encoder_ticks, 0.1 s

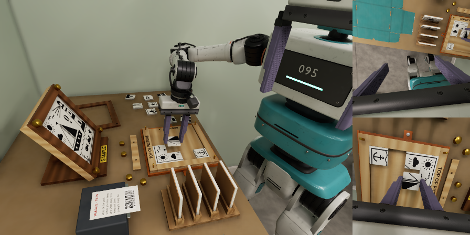R joints 65 59 -68 125 74 -97 -10, 388 -249 919, 9 -4 -100, 95 -29 9, 47. L joints 144 27 -104 95 138 -99 65, 358 105 1237, 0 0 -100, 0 -100 0, 128. Torso joints 385. Base. Camera 708 259 1391, -46 -71 -53, -85 52 5
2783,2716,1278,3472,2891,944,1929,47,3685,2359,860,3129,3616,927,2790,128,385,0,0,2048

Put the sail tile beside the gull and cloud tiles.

2781,2715,1278,3472,2890,947,1931,37,3685,2360,860,3129,3617,927,2790,128,385,0,0,2048
